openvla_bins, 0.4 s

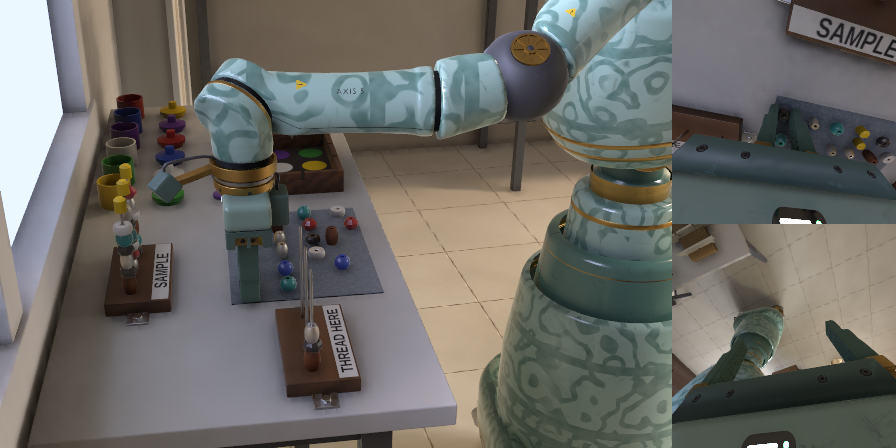R 130 -507 1578, 1 90 44, -2 -44 90, 110. L -96 67 1005, 0 90 44, -14 -43 89, 17. Camera 520, -1 -90 -44

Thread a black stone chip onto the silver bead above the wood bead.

128 128 128 128 128 128 255 130 106 114 128 128 128 0
